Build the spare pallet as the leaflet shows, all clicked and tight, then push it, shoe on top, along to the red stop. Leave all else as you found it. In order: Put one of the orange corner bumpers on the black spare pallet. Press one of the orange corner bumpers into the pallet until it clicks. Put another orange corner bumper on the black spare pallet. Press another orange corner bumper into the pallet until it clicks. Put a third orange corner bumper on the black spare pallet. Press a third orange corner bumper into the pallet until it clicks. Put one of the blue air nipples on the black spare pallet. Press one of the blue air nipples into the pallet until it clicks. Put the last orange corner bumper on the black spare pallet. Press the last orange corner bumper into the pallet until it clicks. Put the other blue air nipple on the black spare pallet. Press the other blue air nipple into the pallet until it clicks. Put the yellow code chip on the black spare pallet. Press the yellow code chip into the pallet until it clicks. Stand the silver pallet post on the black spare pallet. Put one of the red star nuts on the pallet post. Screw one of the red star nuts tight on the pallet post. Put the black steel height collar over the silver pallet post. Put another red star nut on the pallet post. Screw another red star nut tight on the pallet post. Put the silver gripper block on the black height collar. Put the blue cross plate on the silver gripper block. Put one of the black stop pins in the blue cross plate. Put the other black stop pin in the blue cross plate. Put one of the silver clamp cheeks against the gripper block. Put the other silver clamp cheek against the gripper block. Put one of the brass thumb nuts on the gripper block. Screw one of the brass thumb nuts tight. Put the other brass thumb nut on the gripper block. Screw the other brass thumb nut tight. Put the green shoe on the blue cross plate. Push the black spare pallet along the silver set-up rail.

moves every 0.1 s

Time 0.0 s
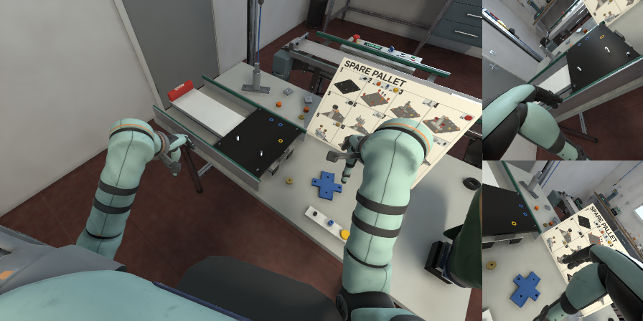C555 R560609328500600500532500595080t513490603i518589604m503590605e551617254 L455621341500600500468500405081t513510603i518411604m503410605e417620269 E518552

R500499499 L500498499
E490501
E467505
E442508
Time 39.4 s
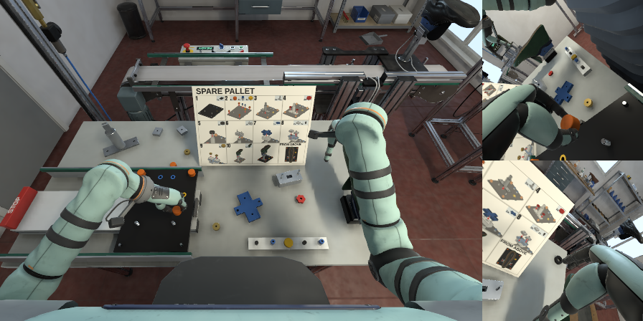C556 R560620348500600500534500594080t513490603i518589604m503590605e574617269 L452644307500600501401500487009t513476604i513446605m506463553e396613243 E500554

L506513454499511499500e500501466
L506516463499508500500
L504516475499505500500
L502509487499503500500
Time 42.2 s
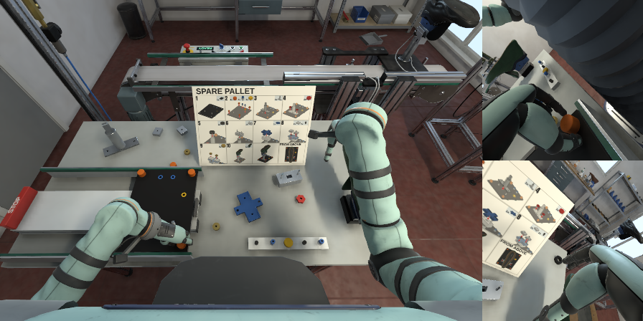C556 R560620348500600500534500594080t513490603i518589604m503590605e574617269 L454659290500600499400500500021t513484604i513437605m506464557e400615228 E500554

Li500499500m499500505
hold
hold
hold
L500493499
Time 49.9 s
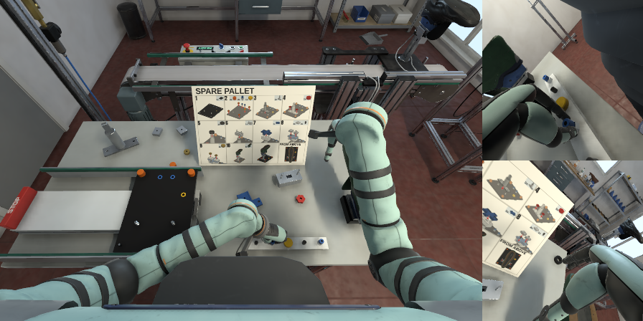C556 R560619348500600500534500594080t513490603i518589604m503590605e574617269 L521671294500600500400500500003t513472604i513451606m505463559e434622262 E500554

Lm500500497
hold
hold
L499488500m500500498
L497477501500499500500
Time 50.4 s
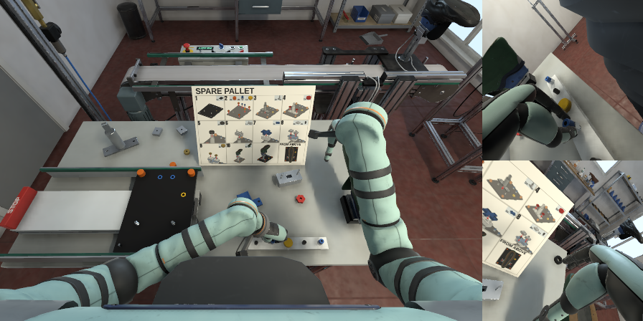C556 R560620348500600500534500594080t513490603i518589604m503590605e574617269 L521667294500600500400500500003t513472604i513451606m505463556e434622262 E500554

L488475506500496500500e485496510
L478477512500492500500m500500498e476494511
L469480518500487500500
L462483523500483500500
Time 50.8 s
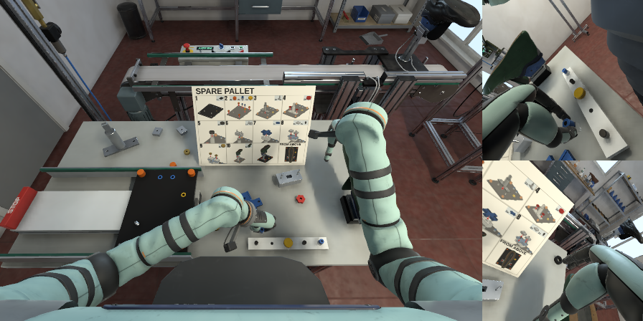C556 R560620348500600500534500594080t513490603i518589604m503590605e574617268 L511658301500600500401500484003t513473604i513451606m505463554e425620264 E500554

L459486525500479500500m500499499
L458488525500477500500
L459489525500476500500
L459491525500475501500
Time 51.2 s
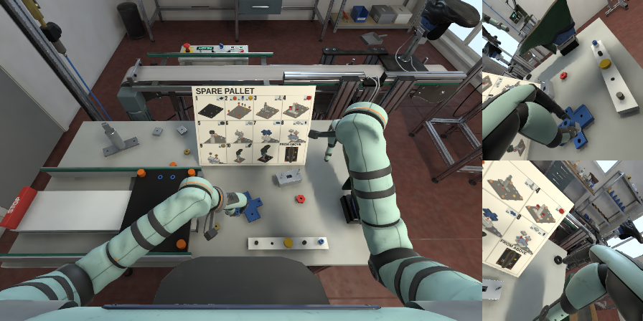C556 R560619348500600500534500594080t513490603i518589604m503590605e574617269 L492653313501600499413500450004t513473604i513451606m505462553e415619259 E500554

L460492524500474501500e492502483
L461493524501474501500e497503483
L460493524501474501500
L460493524500473500500
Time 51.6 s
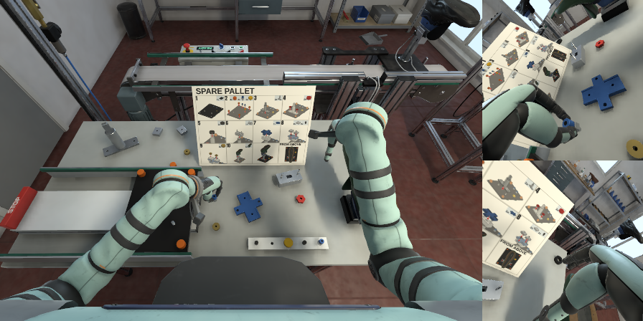C556 R560619348500600500534500594080t513490603i518589604m503590605e574617269 L475650324501600499439500420004t513473604i513451606m505462553e412620253 E500554

L460495524500473501500
L459495525501474501500
L458496526501476501500
L458497526500477501500
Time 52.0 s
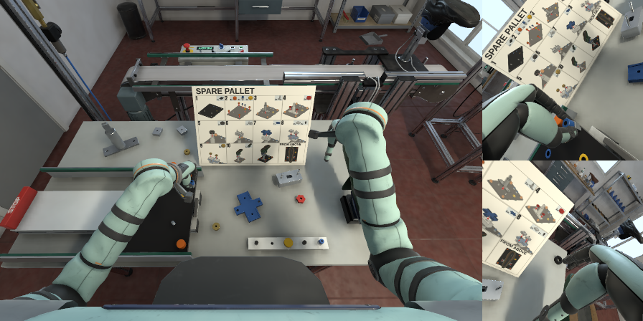C556 R560619348500600500534500594080t513490603i518589604m503590605e574617269 L456648336500600500474500404004t513473604i513451606m505462553e412620252 E500554

L458498526500479501500
L459499524500482501500
L465503520500486501500
L475506515501491501500
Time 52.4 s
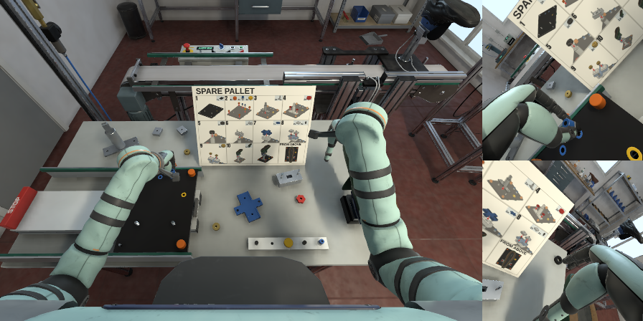C556 R560619348500600500534500594080t513490603i518589604m503590605e574617268 L441649345500600499496499400004t513473604i513451606m505462553e412619255 E500554

L487504508501496500500
hold
hold
hold
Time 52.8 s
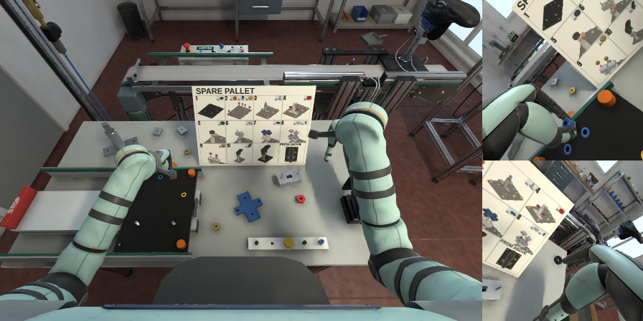C556 R560619348500600500534500594080t513490603i518589604m503590605e574617268 L438650347501600500500500400004t513473604i513451606m505462553e411619256 E500554

L499504499
L498509500
L499509500
L500507499
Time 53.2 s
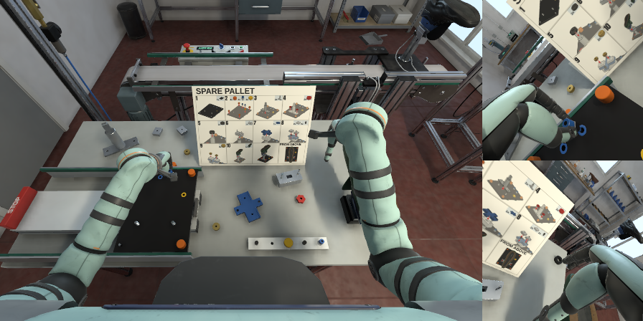C556 R560619348500600500534500594080t513490603i518589604m503590605e574617268 L438654347501600500500500400004t513472604i513451606m505462553e411619256 E500554

L500505499
L500505499
hold
hold
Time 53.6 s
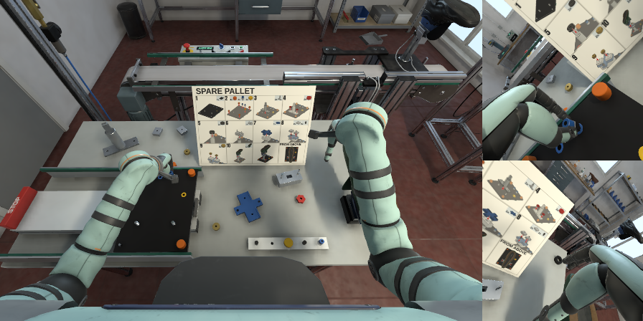C556 R560619348500600500534500594080t513490603i518589604m503590605e574617269 L437656347500600500500500400003t513472604i513451606m505462553e411619255 E500554

hold
L500501499
L500503499t501492498i501508497
Lt500497499i500503499
Lt500501500i500499500
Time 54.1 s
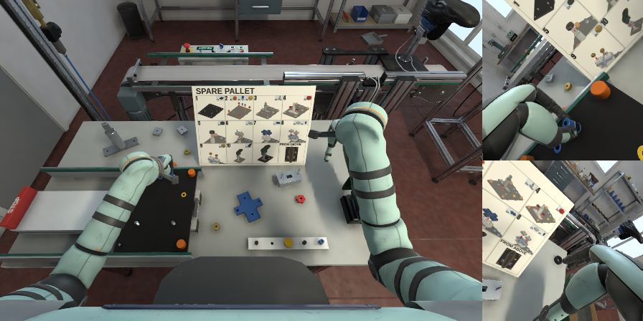C556 R560619348500600500534500594080t513490603i518589604m503590605e574617269 L437657347500600500500500400004t513473604i513451606m505462553e411619255 E500554

L500499499t500501500i500499500
Lt500502500i500498500
Lt500502500i500498500
Lt500506500i499492500m500500501
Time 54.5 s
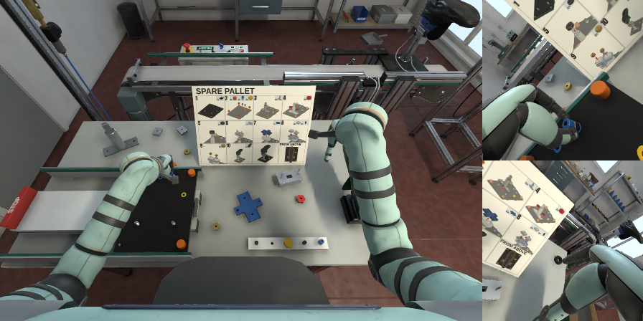C556 R560619348500600500534500594080t513490603i518589604m503590605e574617269 L437657347500600500500500400007t512475604i513449606m505462553e411619255 E500554

Lt500506500i499492500m500499503
Lt500504500m500501506
Lt500501500i500498500m500501503
Lm500501505
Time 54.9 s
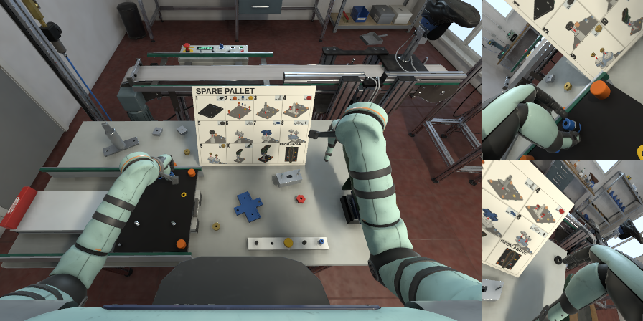C556 R560619348500600500534500594080t513490603i518589604m503590605e574617269 L437657347500600500500500400016t512480604i512441606m505463558e411619255 E500554

Lm500500504
Lm500500504
hold
hold
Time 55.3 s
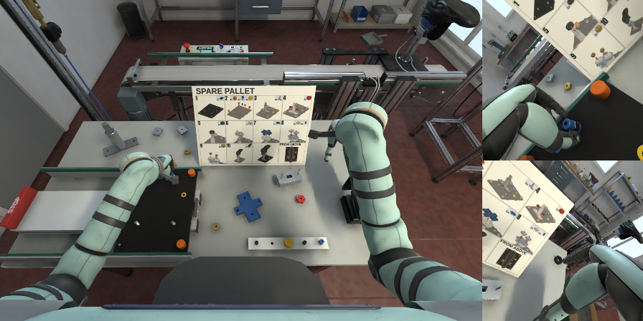C556 R560619348500600500534500594080t513490603i518589604m503590605e574617269 L437657347500600500500500400015t512480604i513441606m505463562e411619255 E500554

L500493499m500500501
L500487499
L501486499
L501488499
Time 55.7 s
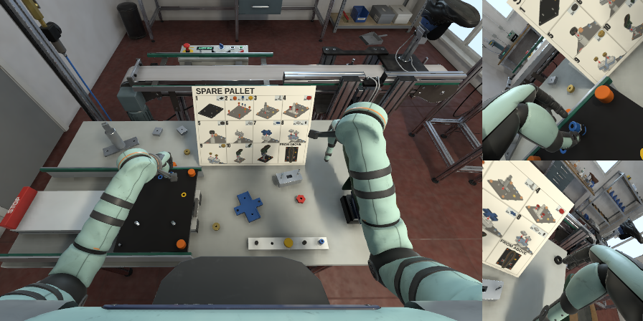C556 R560619348500600500534500594080t513490603i518589604m503590605e574617269 L438653347501600500500500400015t512480604i513441606m505464562e411619255 E500554

hold
L500497499
hold
Lt500495500i500507500
hold
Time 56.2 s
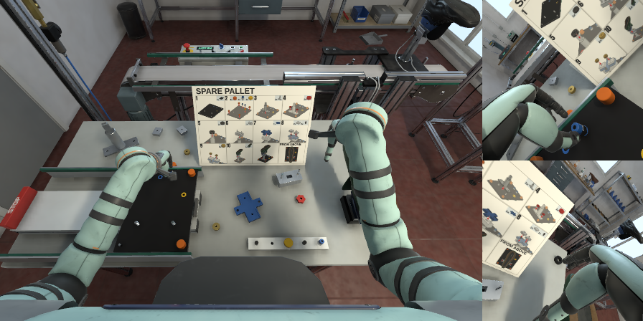C556 R560619348500600500534500594080t513490603i518589604m503590605e574617269 L438652347500600500500500400014t512479604i513442606m505464562e411619256 E500554

Li500507499
Lt500496500i501507499
Lt500496500i501505500
Lt500496500
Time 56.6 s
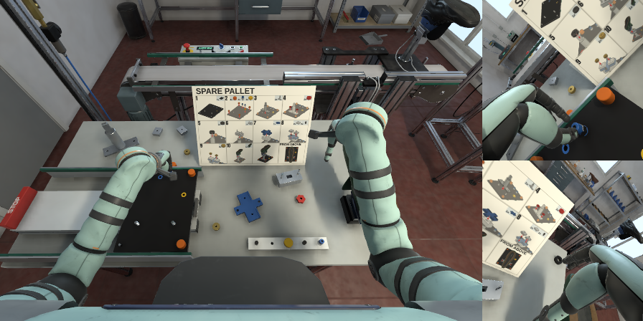C556 R560619348500600500534500594080t513490603i518589604m503590605e574617269 L438652347500600500500500400004t513474604i513451605m505463562e411619256 E500554

Lt500496500
Lt500498499i500503499
L500501499t500497499i500505498m500500498
L500506499t500499500i500501500m500499500
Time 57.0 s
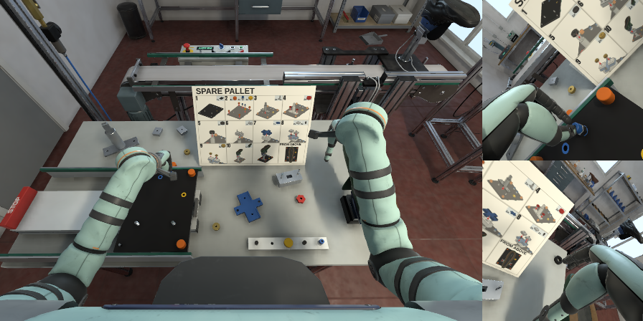C556 R560619348500600500534500594080t513490603i518589604m503590605e574617269 L438653347501600500500500400000t513470604i514454605m505463562e411619256 E500554

L500510499t500497499i500502499m500500499
L500510499t500498500m500500498
L500510498
Li500502500m500500497
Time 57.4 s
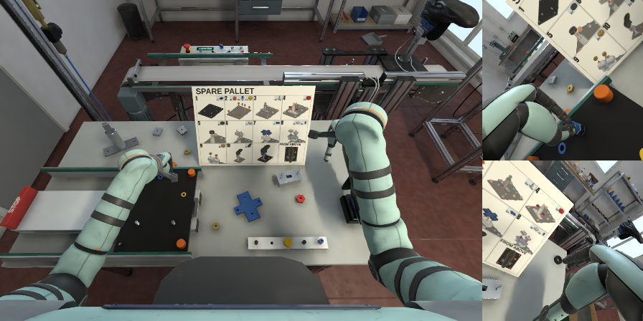C556 R560620348500600500534500594080t513490603i518589604m503590605e574617270 L437655348500600501500501400000t513469604i514455604m505463560e411619256 E500554

hold
Lm500500498
hold
L500503498
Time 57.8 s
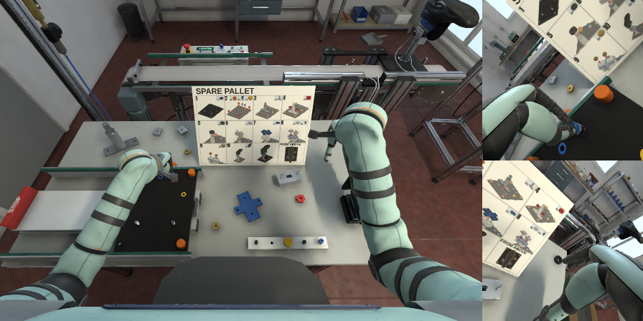C556 R560620348500600500534500594080t513490603i518589604m503590605e574617269 L437654348500600501500501400000t513469604i514456604m505463558e411619256 E500554

L500491498499501500500
L498479505499506500500t501500500i500499500
L495470516500514500500t500507501i499492501m500500502
L492481525500522500500t500514501i499483501m500501503
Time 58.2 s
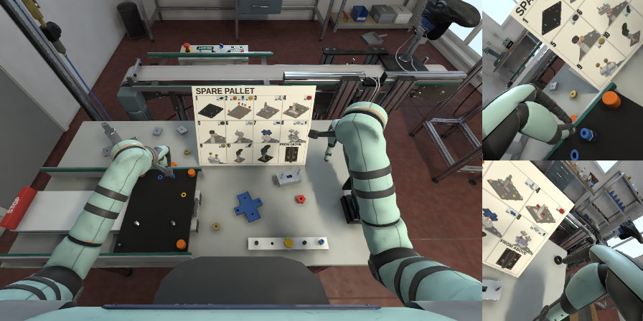C556 R560619348500600500534500594080t513490603i518589604m503590605e574617268 L437647351500600500489500401000t513469604i514454605m505463558e408616260 E500554

L490502533500528500500t500516500i499482500m500501503
L489520535500532500500m500500503
L489533530500533499500t500506500
L492536521501527499500i500498500
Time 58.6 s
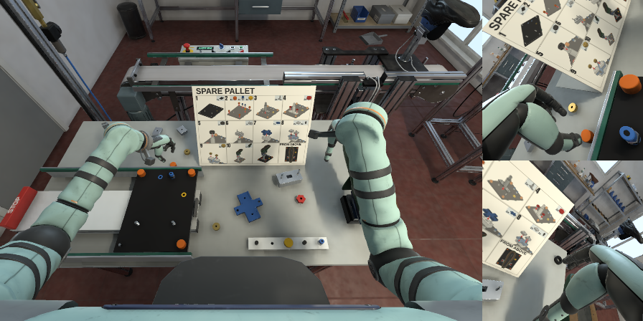C556 R560619348500600500534500594080t513490603i518589604m503590605e574617268 L433655365500600498445499417021t513484604i513437605m505464562e403606277 E500554

L495534511501519500500
L498525504501512500500
L500510500501505500500
hold
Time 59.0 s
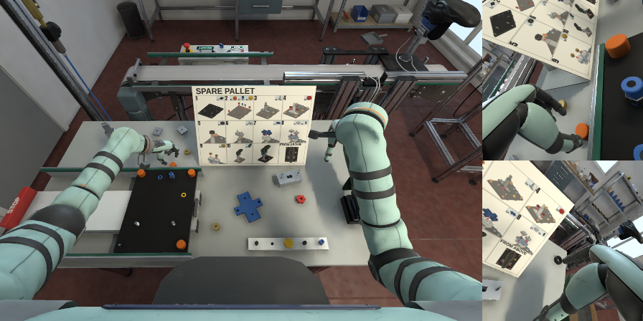C556 R560619347500600500534500594080t513490603i518589604m503590605e574617268 L431666368500600499430500429023t513485605i513437605m505463562e408604284 E500554

hold
hold
hold
L500508499
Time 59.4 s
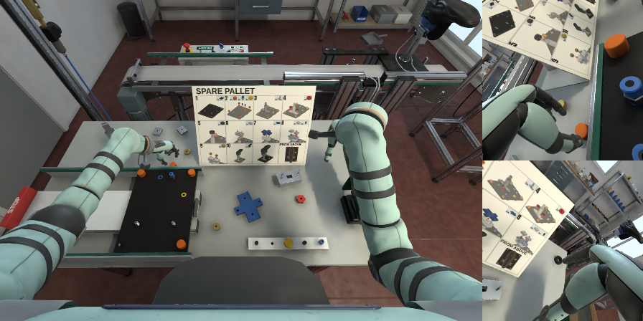C556 R560619348500600500534500594080t513490603i518589604m503590605e574617268 L431667368500600500429500429023t513485605i513437605m505463562e408604284 E500554

L499518499
L499519499501500500500
L500515499
L500508498
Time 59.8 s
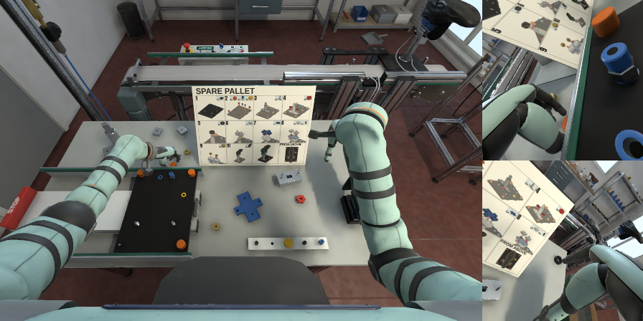C556 R560619348500600500534500594080t513490603i518589604m503590605e574617268 L431675368500600500429500429023t513485605i513437605m505463562e412604286 E500554

hold
L500499499
Lt500496500i500502501
Lt500494500i500504501
Lt500494500i500505500
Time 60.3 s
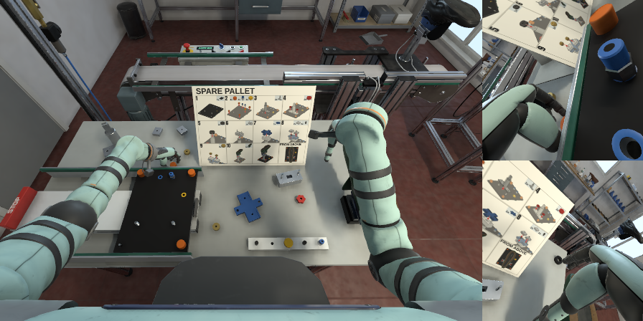C556 R560619348500600500534500594080t513490603i518589604m503590605e574617268 L431676368500600500429500429018t513481605i513439606m505463562e413604286 E500554

Lt500495500i500507500
Lt500495500i500507500
Lt500495500i500506500
Lt500500499i500503500
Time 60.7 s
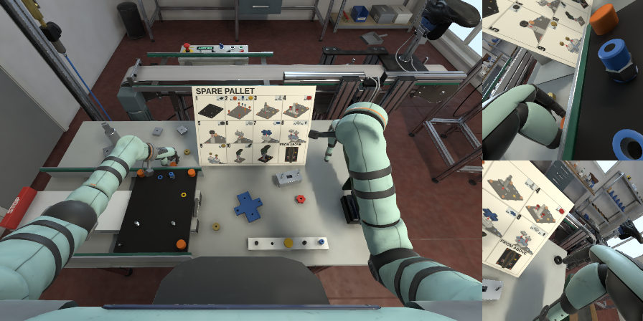C556 R560619348500600500534500594080t513490603i518589604m503590605e574617268 L431676368500600500429500429011t513477605i513444606m505463562e413604286 E500554

Lt500496498i501506498
Lt500491497i501511496m500500497
Lt501487497i502513496
Lt501487497
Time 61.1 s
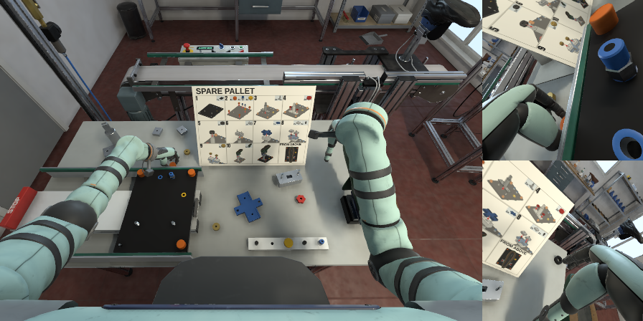C556 R560619348500600500534500594080t513490603i518589604m503590605e574617268 L430676368500600500429500429010t513477604i513446605m505463560e413604286 E500554

Li502510497m500500497
Li501511497
Lm500500497
hold
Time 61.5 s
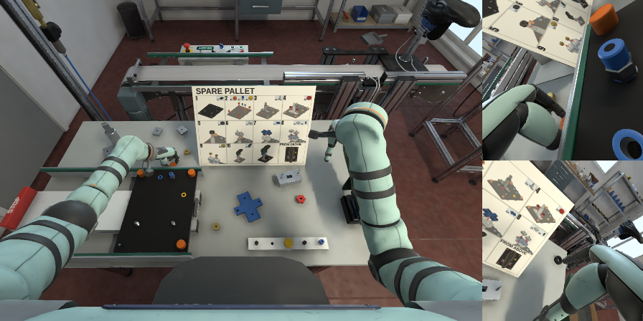C556 R560619348500600500534500594080t513490603i518589604m503590605e574617268 L430676368500600500429500429009t513476604i513446605m505463557e413604286 E500554

L500496499m500500497
L500486499
L500475498500501500500
L499464493500504500500t501489497i502512496m500499498
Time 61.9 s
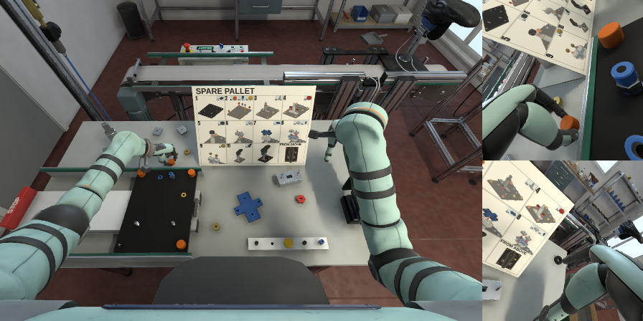C556 R560619348500600500534500594080t513490603i518589604m503590605e574617268 L430668368500600500428500430009t513476604i513446605m506463554e409604284 E500554

L497456486500506500500
L496455478500508499500
L494458472499510499500
L492463466499511499500
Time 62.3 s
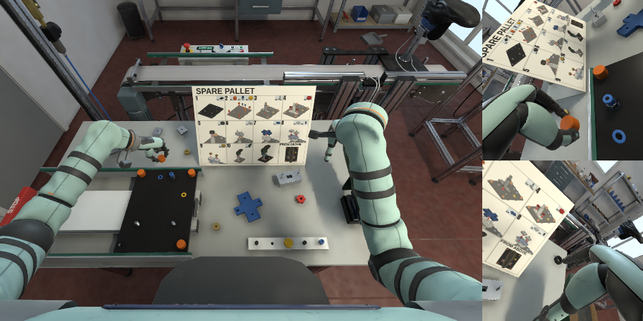C556 R560619348500600500534500594080t513490603i518589604m503590605e574617268 L428649358499600501420500440010t513476604i513446605m506462553e397602276 E500554

L491467462499511499500
L490471459499512499500e474491473
L489475456499513499500e476490472
L489479454499513499500e476488470
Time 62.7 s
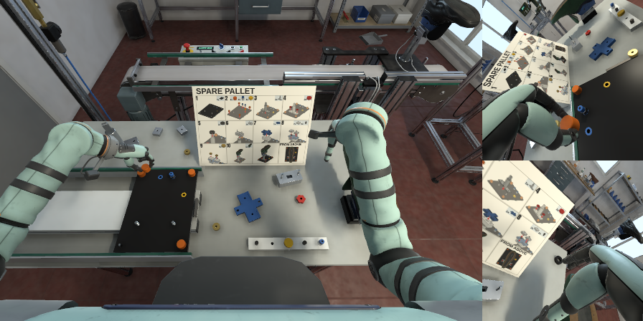C556 R560619348500600500534500594080t513490603i518589604m503590605e574617268 L423638339500600501411500455010t513476604i513446605m506462553e384598263 E500554

L489483453499514499500e478486469
L488488452499514500500e480486468
L488491451499513500500e483485466
L489496451498513499500e486487464
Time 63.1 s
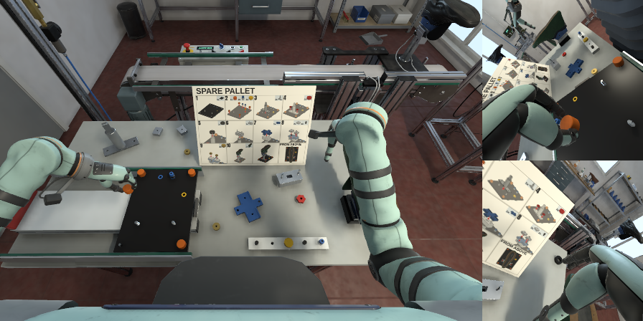C556 R560619348500600500534500594080t513490603i518589604m503590605e574617269 L419633321499600501404500472010t513476604i513446605m506462553e375592247 E500554

L488500450498513499500e490488463
L489507451499512500500
L489514454499511500500
L490524460499509499500
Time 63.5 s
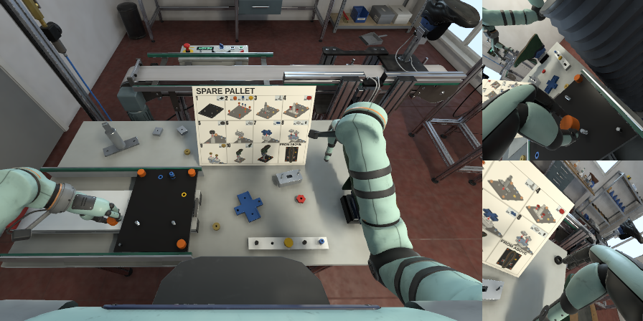C556 R560619348500600500534500594080t513490603i518589604m503590605e574617269 L413638298500600500400500491010t513476604i513446605m506462553e372588230 E500554

L493532466499508500500
L496532478499506501500
L498527490500504500500e511515495
L500515496500502500500e508511499
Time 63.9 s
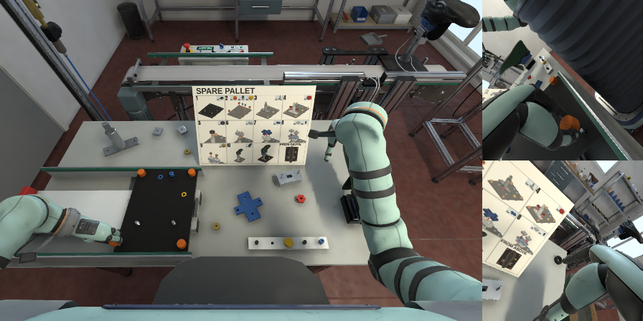C556 R560619348501600500534500594080t513490603i518589604m503590605e574617269 L411652290501600500400501499010t513476604i513446605m506462553e377593223 E500554

hold
hold
hold
L500505500
L500511501
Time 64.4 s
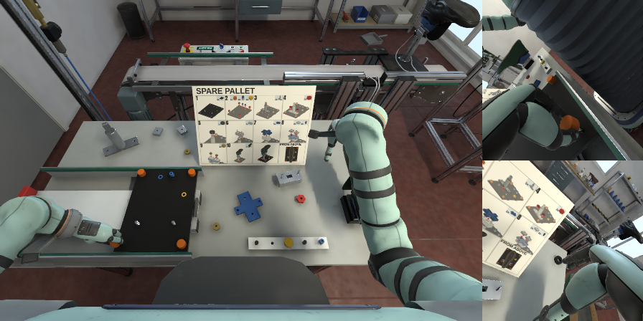C556 R560619348500600500534500594080t513490603i518589604m503590605e574617269 L410653290500600500400500499010t513476604i513446605m506462553e378595223 E500554

L501510501
L501508500
L501504500
L501500499
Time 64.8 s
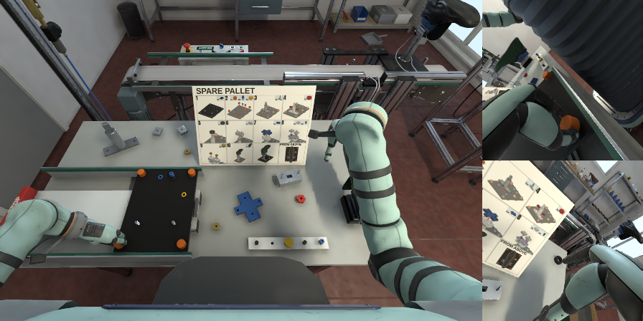C556 R560619348500600500534500594080t513490603i518589604m503590605e574617269 L411657290500600500400500499010t513476604i513446605m506462553e380597224 E500554

hold
Lt499488497
hold
L501501500
